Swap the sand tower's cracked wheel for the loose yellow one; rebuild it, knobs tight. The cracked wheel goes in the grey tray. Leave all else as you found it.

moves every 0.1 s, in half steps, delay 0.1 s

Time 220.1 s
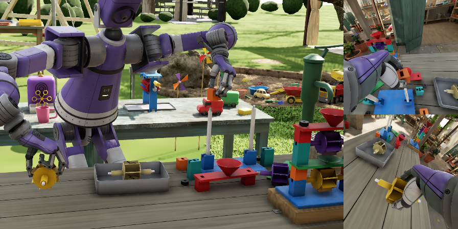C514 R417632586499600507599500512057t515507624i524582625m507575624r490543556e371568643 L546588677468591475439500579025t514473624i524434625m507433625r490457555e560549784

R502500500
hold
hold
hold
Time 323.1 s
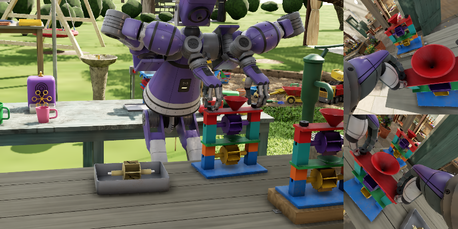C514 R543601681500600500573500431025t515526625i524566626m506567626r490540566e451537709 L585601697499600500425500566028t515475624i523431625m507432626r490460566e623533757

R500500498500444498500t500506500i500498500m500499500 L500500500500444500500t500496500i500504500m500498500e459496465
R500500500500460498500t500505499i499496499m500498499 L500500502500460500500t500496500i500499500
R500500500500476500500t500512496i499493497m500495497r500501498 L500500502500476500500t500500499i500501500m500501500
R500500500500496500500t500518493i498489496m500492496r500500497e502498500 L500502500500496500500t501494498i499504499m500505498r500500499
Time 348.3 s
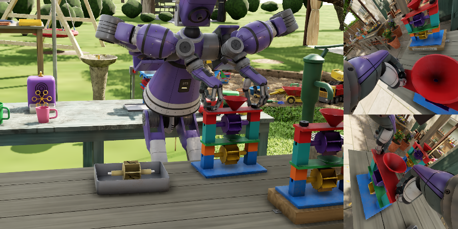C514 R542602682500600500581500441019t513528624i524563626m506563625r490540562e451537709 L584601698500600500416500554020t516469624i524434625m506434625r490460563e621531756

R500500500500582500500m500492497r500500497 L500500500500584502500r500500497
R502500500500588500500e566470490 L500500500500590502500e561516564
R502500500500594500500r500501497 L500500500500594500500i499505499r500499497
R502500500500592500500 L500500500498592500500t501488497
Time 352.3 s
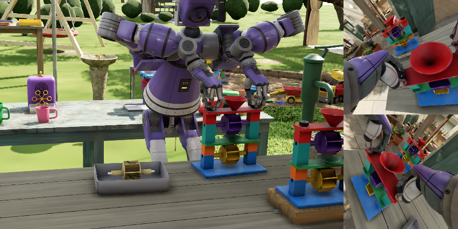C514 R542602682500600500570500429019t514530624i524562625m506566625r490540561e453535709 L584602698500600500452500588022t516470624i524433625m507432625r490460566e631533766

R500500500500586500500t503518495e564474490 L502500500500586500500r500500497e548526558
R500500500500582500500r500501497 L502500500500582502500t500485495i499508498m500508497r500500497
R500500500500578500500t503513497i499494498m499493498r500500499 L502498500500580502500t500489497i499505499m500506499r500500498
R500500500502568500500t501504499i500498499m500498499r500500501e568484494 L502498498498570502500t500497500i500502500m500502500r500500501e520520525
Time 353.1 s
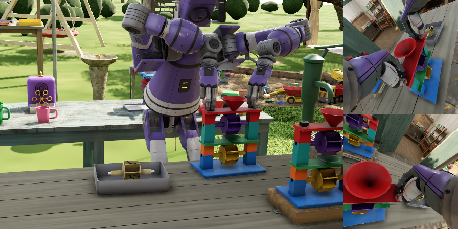C514 R543601682500600500484500401022t514529624i524564625m506568626r490540559e475529706 L584602698500600500544500590023t518470624i524432625m506432625r490460563e640541778

R500500500500484500500t500493500i500508500m500506500r500500502 L500500500500486500500t498508500i500494500m500494500r500500501
R500500500500466500500t501492500i500509500m500507500r500500504 L500500500500466500500t498510500i500495500m500496500r500500502
R498500500500452500500m500504500r500500505e455504505 L498500500500450500500m500498500r500500502
R498500500500438500500r500500504 L498500500500436500500r500500502e489492482
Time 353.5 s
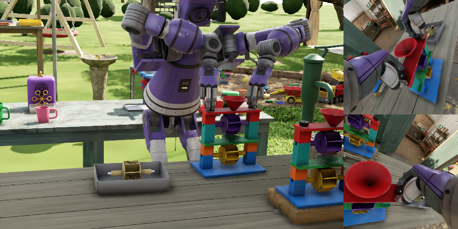C514 R543601682500600500498500400037t514522624i524572625m506574626r490540562e469530707 L585602698500600500531500595036t516478624i524427625m506426625r490460564e639539777

R500500500500426500500t500506500i500495500m500496500r500500503 L500500500500424500500t499495500i500504500m500503500
R500500500500420500500m500494500 L500500500500418500500i500505500m500505500
R500500500500416500500t500506500i500495500e434524510 L498500500500414500500i500505500
R498500500500420500500t500505500i500495500m500494500 L498500500500416500500t500496500i500505500m500505500
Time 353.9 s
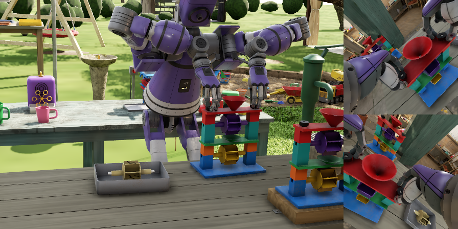C514 R543602682499600500549500413029t515526625i524569625m506570626r490540566e456534708 L585602698500600500478500598030t515475624i524430625m506430625r490460566e634536769

R498500498500424500500t500504500i500495500m500494500 L498500500500418500500t500496500i500505500m500504500e446476441
R500500498500432498500t500499500i500494500m500494500 L500502500502428500500t500496500i500503500m500505500
R500500498500444498500i500494500m500494500 L500502500502444500500t500496500i499500500m500499500
R500500498500460498500i499494500m500499499e490510500 L500502500500460500500t500500499i499502500m500501500
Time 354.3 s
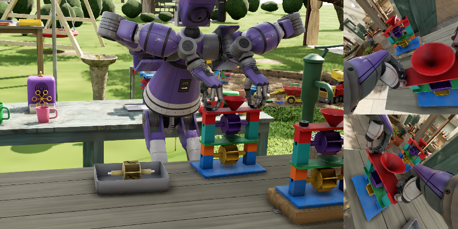C514 R542601682500600499586500448022t516526625i524563626m506565626r490540566e449539709 L584601698499600500431500572022t515472624i524434626m506434625r490460566e625533759

R500500500502478500500i499494500 L502502502500476498500t501493498i499505499m500504499r500500499
R500500500502496500500t499503499i500499499m500497499 L502500502500496498500t502487496i499509497m500508497r500500497
R500500500500514500500t499510498i499496498m500493498r500500499 L500500500502514500500t502482495i499511497m500508497
R498500500500534500500t500516496i499494497m500491497r500500497 L500500500500534500500r500500497
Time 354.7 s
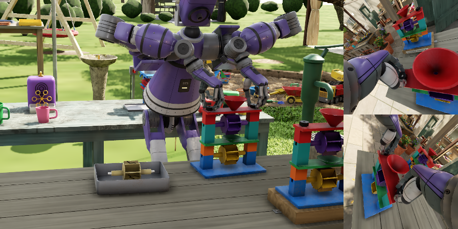C514 R543602682500600500591500459021t516526625i524559626m506563626r490540566e449538709 L584602698500600500423500564020t515470624i524434625m506437624r490460564e624533758

R500500500500548502500t500519494i498491497m499490496 L500500500500550500500t501486496m500504498r500500497e535504536
R500500500500562502500t501518495r500500497e521488495 L500500500500566500500t501489497i498508498m500503499
R500500500500574500500m499489496r500500497 L500500500500578500500t501488496i498509497m500504498r500500497
R500500500500582500500t502517495 L502500500500584500500t501486496i498510497m500505498e551522561
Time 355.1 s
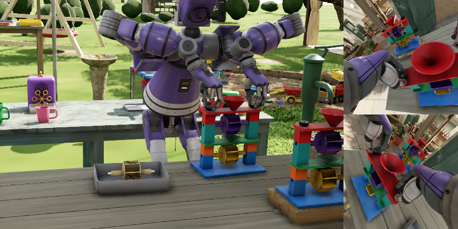C514 R543602682499600500570500429017t515528624i524558625m506563626r490540562e453536708 L584602698500600500452500588019t515470624i525434626m506436624r490460560e632535766

R500500500500584500500t502518495r500500497 L502500502500586502500t501484495i498512497m500506498r500499497
R500500502500582500500 L502500502500584502500
R500500502500578500500r500501497 L500500500500580502500r500499498
R500500500500568500500 L500498500498570500500r500499499e516514525
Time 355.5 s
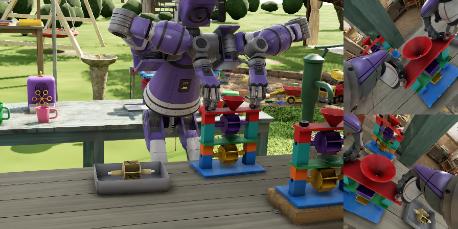C514 R542602682500600500519500402017t515528624i524558625m506563626r490540559e466532706 L584602698500600500509500600019t516469624i525434626m506437625r490459557e639540776

R500500500500556500500t502513497i499494498m500492497 L500498500498558500500t501489497i498508498m500504499
R500500502500540500500t501504499i500499499m500498499r500499501 L500500500500542500500t500497499i499502499m500501499
R502500502500524500500t500499500i500501500m500501500 L500500500500526502500t500501500i500499500m500499500r500501501
Ri500501500m500501500 Lt500501500i500499500
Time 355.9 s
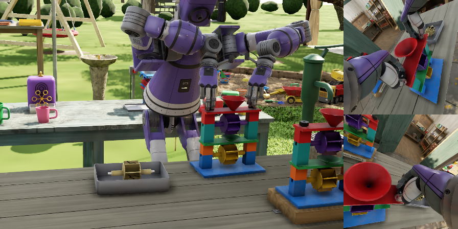C514 R542601682500600500484500401019t515528624i524559625m506564626r490541558e474531705 L584602698500600500545500589020t515470624i524434626m506436625r490458556e641543778

Rt501498500i500502500m500501500 L500500500500504500500t500501500i500498500m500498500
Rt501497500i500503500m500502500 Lt500502500i500498500m500497500
Rt500494500i500509500m500506499r500500502 Lt500506500i500493500m500493500r500500502
Rt500492500i500512500m500510499r500500504 Lt500508500m500492500r500501505
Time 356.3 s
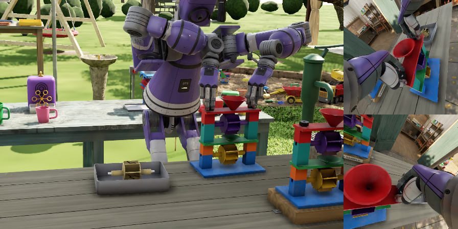C514 R542601682500600500481500402025t515525624i524562625m506567626r490540559e475531705 L584602698500600500548500588026t515473624i525431626m506433625r490459557e641543778

Rt500496500m500507499r500500505 Lr500501506
Rt499500500i500504500m500501500r500500505 Lt500503500i499500499m500498500r500500505
R498500500500502500500t500498500i500504500m500502500 Lt500504500i499498499m500497500r500500504
hold
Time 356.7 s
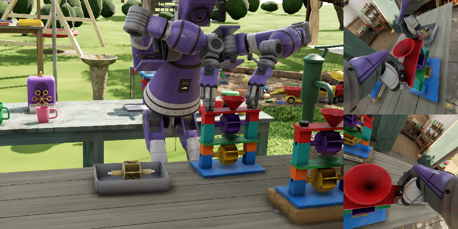C514 R543601682500600500481500402038t515520624i524573625m506574625r490540565e475531705 L584602698500600500548500588038t515480624i524426625m506426625r490460564e641543778

Ri500503500r500500501 Li500498500
hold
R494500501 L498500500
R491500503 L496500501
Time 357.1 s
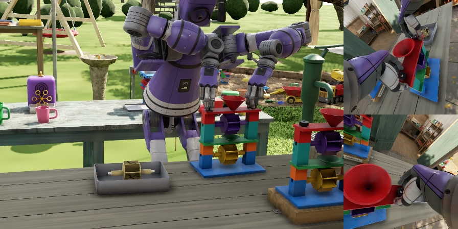C514 R542602682500600500481500402043t515518624i524576625m506577625r490540566e475531705 L584602698500600500548500588044t515483624i524424625m506424625r490460566e641543778

R493500503
hold
hold
hold
hold
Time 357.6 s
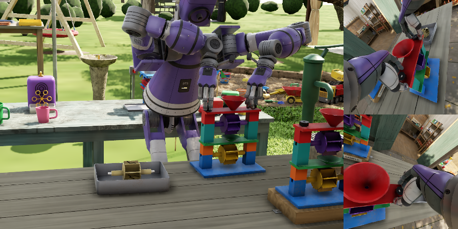C514 R541601683500600500481500402043t515518624i524576625m506577625r490540566e474531705 L584602698500600500548500588044t515483624i524424625m506424625r490460566e641543778

hold
L500498498
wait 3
R500500500500494500500t500501500 L500500500500492500500t500498500i500502500m500502500
R500502500500486500500t500506500i499498500m500498500e488496502 L500498500500484500500t500495500
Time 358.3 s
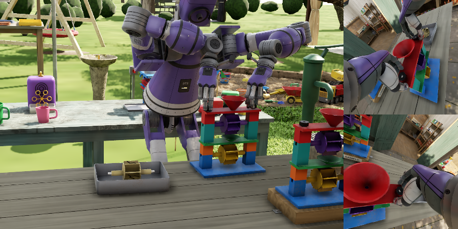C514 R541602683500600500481500402043t515518624i524576625m506577625r490540566e473531705 L584601698500600500547500588044t515483624i524424625m506424625r490460566e641543777

R498502500500474500500t500502500i500498500 L500498500500472500500t500498500
R498500500500464500500t500505500i500497500m500497500 L500500500500458500500t500496500i500502500m500501500
R500500500500452500500t500498500i500499500m500499500 L498502500500444500500t500490498i499505499m500505499r500499498e486478486
R500498500500442500500t500498500 L498500500500432500500t500501500i500501500m500500501r500500501
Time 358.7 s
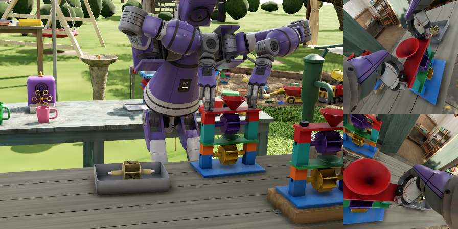C514 R541602683500600500502500400036t515522624i524574625m506574625r490540566e467532706 L584601698500600500525500597037t515478624i524427625m506426625r490460566e639539776

R500500500500436500500e436512510 L500500500500424500500i500499501r500500501
R498500500500430500500t500503500i500498500m500498500 L500498500500416500500t500505501i501500501m500501501
R500500500500428500500t500505500i500496500m500495500 L498500500500414500500i500505500m500505500e452470444
R500498500502426500500i500496500 L498500500500414500500i500506500m500506500
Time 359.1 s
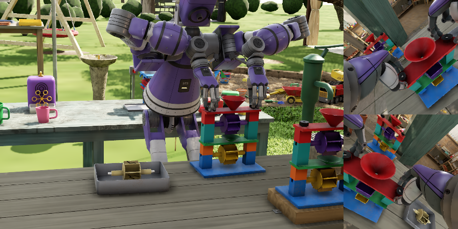C514 R541602683499600500547500412036t515522624i524572625m506573625r490540566e455535708 L584601698500600500471500596036t515479624i524428626m506428626r490460566e633535767

R498500498502430498500t500504500i500496500m500495500 L500500500500418500500i500506500m500505500
R498500498500438498500t500504500i500496500m500495500e469516507 L500500500502426500500i500505500m500505500e445482449
R500500498498446500500t500504500i500496500m500495500 L500500500502436500500i500506500m500506500
R500498500498456500500t500504500i500496500m500495500 L498500500500448500500i500506500m500506500
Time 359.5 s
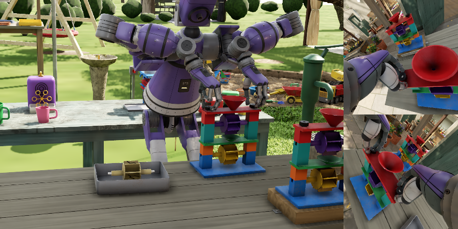C514 R541602683500600500582500443025t515527624i524567625m506566625r490540566e448539709 L584601698499600500425500566029t515479624i524435626m506435626r490460566e622531757

R500500500500468500500t500499500i500496500m500495500 L500502500500462500500i500502499m500501499
R500500500500480500500i500496500m500501500 L500502502500478500500t500494499i499502499m500503498r500500499
R500502500500496500500t499503499i500500499m500499499 L500500502502496500500t501488498i499504498m500505497r500500497
R500502502500508500500t500511497i500498499m500496498r500500499 L498500500500512500500t501482496i499507498m500508497
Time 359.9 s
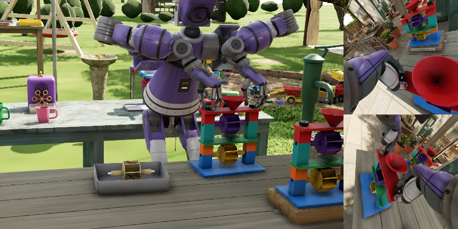C514 R541602682500600500592500460023t516526625i524564625m506564626r490540566e447541709 L584601698500600500411500546023t515476624i523439625m506437625r490460566e619531754

R500500502500524500500t501517496i499495499m500493498r500500497 L500500500500528500500i499507498m500508497r500500497
R500500500500536500500t501513497i499496499m500494498e512480502 L500498500500544500500t501485496i499509497m500510496r500500497
R500500500500548500500t502513497i499495499m500493498r500500497 L500498500500558500500t500485496r500500497
R502500500500558500500r500500497 L500500500500568500500m499510497r500500497e546506546
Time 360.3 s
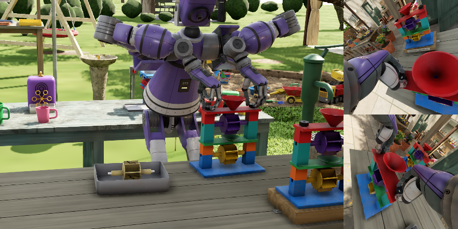C514 R541602683500600500583500444020t515528624i524564625m506564625r490540563e449538710 L584601698500600500424500566019t516473624i524441625m507438625r490460562e624532759

R500500500500566500500r500500497 L500500500500576500500t500484496r500499497
R502500500500570500500t502514496i499494498m500493497r500500497 L502500500500584500500
R502500500500572500500t503516496i499493498m499492497r500501497e556476489 L502500502500586500500i498507498r500499498e551524561
R502500500502574500500t502514496i499494498 L502500500500586502500
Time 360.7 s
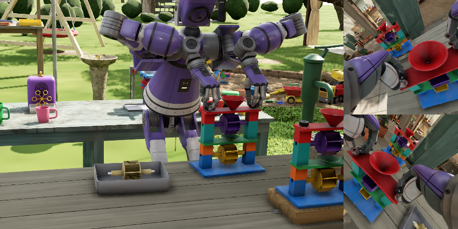C514 R541602683500600500548500412020t515529624i524563625m506563625r490540559e457534708 L583601697500600501470499596018t518474624i524441625m506440625r490459558e634536770

R500500500500568500500t503516496r500501498 L502500500500580502500t497484495r500499498
R500500500500564500500t502513497i499495499m500494498e562484493 L502500500498576502500t498488497i499506498m500507497r500499499e525520536
R500500500500554502500t500504499i500498499m500498499r500500501 L502500500498564500500t499496499i500502499m500502499r500500501
R500500500500544502500t499499500i500501500m500501500 L504500499500552500500t500501500i500499500m500499500
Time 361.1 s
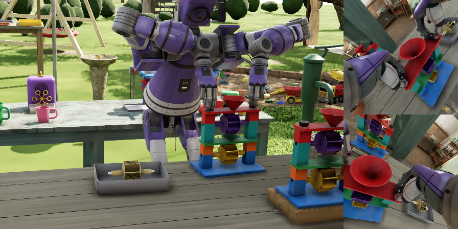C514 R541602683500600500503500400020t516529624i524564625m506563625r490541557e469531706 L583601698500600500525500597019t518474624i523440625m506439625r490458556e640540777

R500500500500532500500t500499500i500501500m500502500 L502500498500538502500i500499500m500499500
R500500500500520500500t500498500i500502500m500502500 L502500498500524502500t499502500i500499500m500498500
R500500500500504500500t501498500i500502500m500503500 L500500500500504500500t499502500i500498500m500497500
R500502500500490500500t501495500i500505500m500506500r500499501 L500500500502488500500t498506500i500493500m500493500r500501501
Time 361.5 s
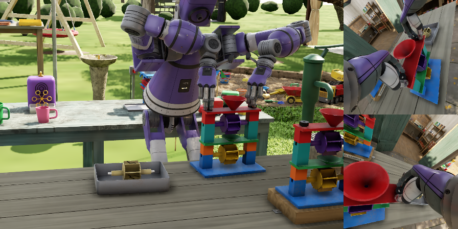C514 R541602683500600500483500401024t515526625i524566625m506565625r490541559e473530706 L584601698500600499547501588023t519476624i524438625m506437625r490458558e641542778

R500502500502476500500t500494500i500507500m500508500r500499504 L500500500502472500500t497508500i500488500m500490500r500501504
R500500500502464500500i499506500m501506500r500499505e467500505 L500500500500458500500t497505500i500491500r500501505
R500498500500452500500r500500505 L500500500500442500500t498501500r500501506
R498498500500442500500 L500500502500432500500t499498500e479470479
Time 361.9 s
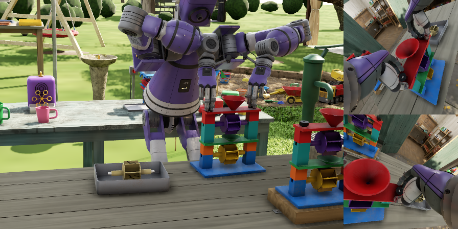C514 R541602683500600500503500400037t515520625i524573625m506573625r490540563e467531707 L584601698500600500526500597040t516483624i524427625m506427626r490459562e639539776

R498500500500434500500r500500502 L498500500500422500500
R498502500500430498500t500504500i500498500m500497500 L498500498500418500500t500496500i500503500m500503500r500500501
R500502500500428498500t500506500i500496500m500495500r500500501e442520511 L498502498500414500500t500495500i500505500m500505500r500500501e452476442
R500500500500428500500i500496500m500495500 L500500500500414500500m501505500
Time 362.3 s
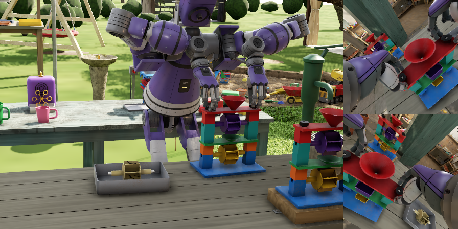C514 R541602683500600500548500412035t515522625i523572625m506572625r490540565e454535708 L584601698500600500471500596036t515479624i524428625m506428626r490460565e632534767

R500498500500432500500t500505500i500496500m500495500 L500500500500418500500t500496500i500505500m501505500
R500500498500438500500t500504500i500496500m500495500 L500502500502426500500t500497500i500505500m500505500e444484447
R500500498500448498500t500505500i500496500m500495500 L498500500502436500500t500497500i500505500m500506500
R500500500500456498500t499500500i500496500m500495500 L498498500500448500500t500499500i500505500m500506500
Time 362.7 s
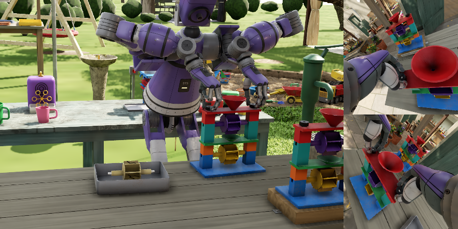C514 R541602683499600500582501443024t516527625i523567625m506565625r490540566e448539709 L584601698500600500425500566025t515475624i524435625m506435626r490460566e622530757

R500500500500468500500t499500500i500496500m500499500 L500500500500462500500t500501500i500505500m500501499
R500500500500480500500i500495500 L500502500500478500500i500505500
R500500500500496500500t499506499i500499500m500497499 L500502502500496500500i500505500
R498500500500510500500t500513497i499497499m500494498r500500498e504488503 L498500502500512500500t500493499i500502499m500505499r500500499
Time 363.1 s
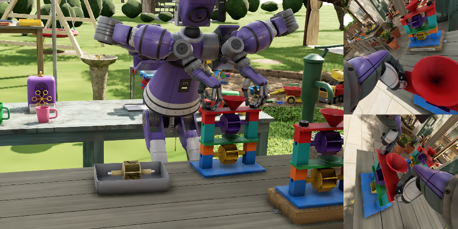C514 R541602683500600500592500460023t516526625i524564626m506564626r490540566e447541709 L584601697500600499411500546023t515476624i524440626m506436625r490460566e618531754

R498500500500524502500t500516495i499495498m500492497r500500497 L500500502502528500500t501487498i499505498m500508498r500500497
R500500500500536500500r500500497 L500500500500542500500t502481495i498508496m499510496
R500500500500548500500t501515496i499494498m499491497r500500497 L500500500500558500500t501485496i498507497m499508497r500500497e539502538
R500500500500558500500r500500497 L500500500500570500500t500484495i499508497m499508496r500500497
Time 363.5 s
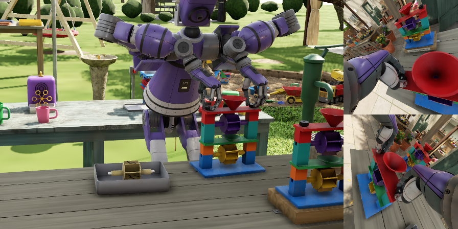C514 R541602683500600501582500443020t515528624i524563625m507564626r490540563e449537710 L584601698500600500424500565019t516473624i524441625m506438625r490460563e624531759

R500500500500564502500r500500497 L502500500500578500500t500483495m500509497
R500500500500572500500e546474491 L502500500500584500500t499483495r500500497e556520559
R500500500500574500500r500501497 L504500501498586500500
R500500500500572500500 L504500501498586500500r500499497
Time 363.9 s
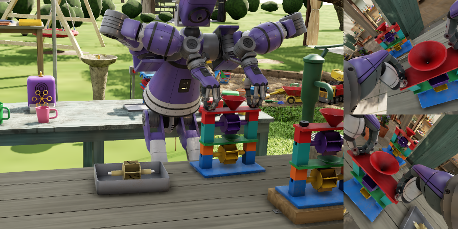C514 R541602683500600500548500412020t516529625i523564625m506563626r490540559e457533708 L583601698500600501470499595019t517473624i524441625m506439625r490460560e634535770

R500500500500568500500 L504500499500580500500e535524546
R500500500500564500500t501511497i500495499m500494498e562484493 L504500499500574500500t498487497i498506498m500506497
R500500500500554502500t500504499i500498499m500498499 L504500499498564502500t499496499i499502499m500502499r500501501
R500500500500542502500t500499500i500501500m500501500r500500501 L504500499498552502500t500501500i500499500m500499500
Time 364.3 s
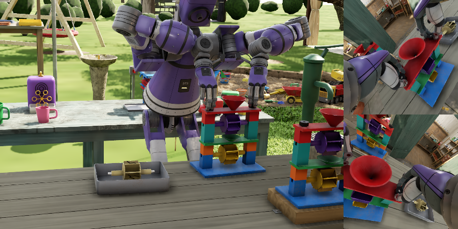C514 R541602683500600500503500400020t516528625i524563625m506563626r490541557e469530707 L583601698500600500525500597019t517473624i524440625m506438625r490459557e639539777

R500500500500530500500t500499500i499502500m500501500 L502500498500538502500t499501500m500499500
R500500500500520500500t500499500i499502500m500502500 L502500498500526500500t498502500i500499500m500498500
Rt500498500i500503500m500502500 Lt498502500i500499500m500497500
Rt500495500i500506500m500507500r500499501 Lt498505500i500493500m500493500r500500502
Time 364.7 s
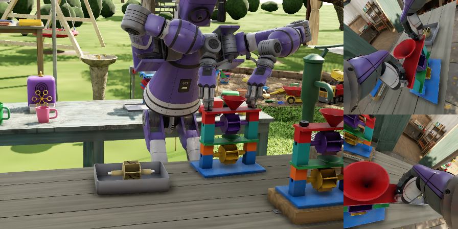C514 R541602683500600500483500401025t516526625i523566625m506566626r490541558e474530706 L584601698500600500548500588024t518476624i524437625m506436625r490460559e641542777

R500500500500500500500t500493499i500507500m500509499r500499504 Lt498507500i500488500m500490500r500500504
Rm500506499r500499506 Lt498504500r500500505
Rt500498500r500500505 Lt499500500i499495500m500496500r500500505
R500500500500496500500r500500503 L500500502500496500500
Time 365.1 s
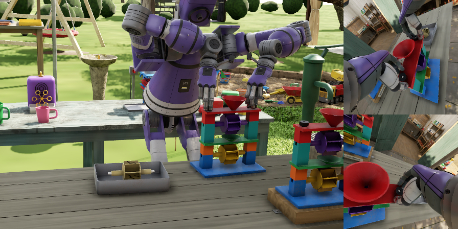C514 R541602683500600500483500402039t515520624i523573625m506574625r490540563e474530706 L584601698500600500548500588040t516482624i524426625m506427625r490460563e641542777

R502500500500492500500r500500502 L499500504500490500500
R502500502500480500500e485496504 L499500506500476500500t499500500e496482501
R500500502500468500500 L499502504500460500500
R498500500500456500500 L498502502502446500500
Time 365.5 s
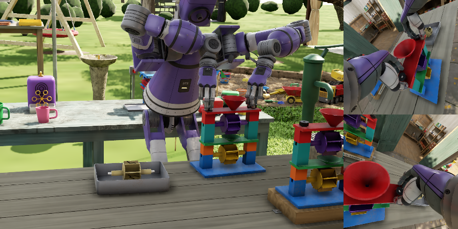C514 R542602683500600500493500400039t515520625i523573625m506574625r490540566e471529707 L584602698500600500537500593039t515480624i524426625m506426625r490460565e640539778

R498502500502446500500 L498502500502434500500
R500500500500438500500e440514509 L500500498500422500500e473474465
R500498500500432498500 L500498500500414500500
R500498500500430498500 L498498500500412500500
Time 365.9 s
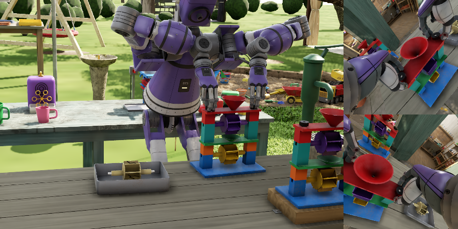C514 R541602683499600500532500405039t515520625i523573625m506574625r490540566e459533708 L584602698500600500489500599039t515481624i524426625m506426625r490460565e635535771

R500500498500428500500e446520512 L498500500500408500500e443474434
R500502498500430500500 L500502498500412500500
R500500500500434500500t500501500 L500500500500418500500t500499500i500501500m500501500e440480444
R498500500500442500500t500505500i501496500m500495500 L498500502502428500500t500495500i500505500m500505500
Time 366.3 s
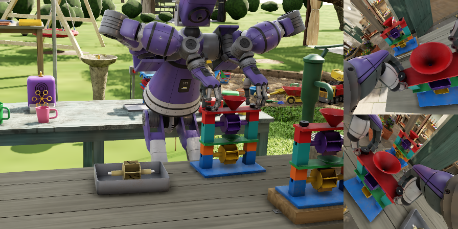C514 R541602683500600500573500432039t515520625i523573625m506574625r490540566e450537709 L584602698499600500433500574039t515481624i524426625m506426625r490460565e624530759

R498498498500450500500t500505500 L498500500502438498500i500505500
R500500500500464500500t500505500i500496500m500495500 L500502500500456498500t500495500i500505500m500505500
R500500500500476500500t500505500i500496500m500495500 L500500500500472500500t500496500i500505500m500505500
R500500500500486500500t499504500i500496500m500495500 L500500502500484500500t500496500i500505500m500505500
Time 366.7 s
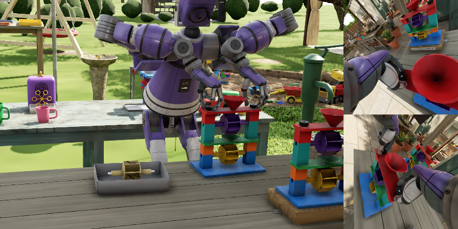C514 R541602683500600500591500459028t516525625i524569625m506568625r490540566e448540709 L584602698500600500409500542028t515475624i524432625m506432625r490460565e617530753

Rt499505500i500496500m500495500e502496500 Lt500496500i500505500m500505500
R500500500t499500500i500496500m500498500 Lt500496500i500501500m500500499
Ri500495500m500501500 Lt500496500m500499500
Rt500507498i499498499m500497499 Lt500495499i499505499m500504499
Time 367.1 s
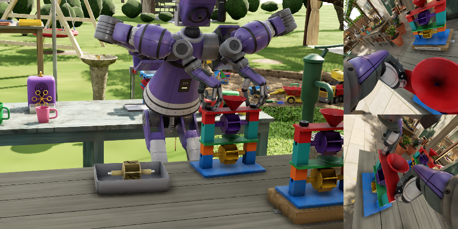C514 R541602683500600500593500462023t515527625i524564626m506565626r490540566e448540709 L584602698500600500407500538022t515471625i524434626m506434625r490460565e616530752

Rt501516495i499496498m499493497r500501498 Lt501488496i499510497m500509497r500499498
Rt502517495i499495498m499492497r500500497 Lt502481493i498513496m499513495r500500497
R500502500i499494498r500500497 Lt502481493i498513496r500500497
R500502500r500500497 Lt502480493r500500497
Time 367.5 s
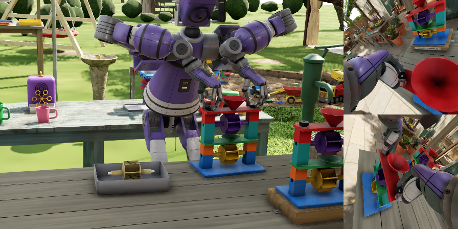C514 R541602683500600500593500462020t515529624i524564625m506564625r490540563e448540709 L584602698500600500408500538019t515470624i524435625m506436625r490460563e616530752

Rr500500497 Lr500500497
Rt502517495i499493498m500492497r500500497 Lt502481494r500500497
Rt501515496i499494499m500493498r500500497 Lm500510496r500499497
Rt502518495i499492498m500492497r500501497
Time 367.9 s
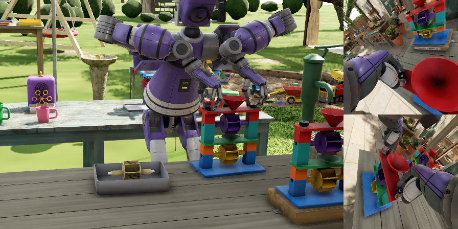C514 R541602683500600500593500462019t515529624i524564625m506563625r490540559e448540709 L584602698500600500408500538019t515470624i524435625m506436625r490459559e616530752

R500500500500502500500t502520494i498491498m500491497 L500500500500502500500
R500502500500506500500t502521493i498491497m500491496r500501498 L500500500500506500500r500499498
R500502500500514500500r500501499 L500500500500512500500
R500502500500520500500t502514496i499494498m500493497r500501499 L500500500500518502500
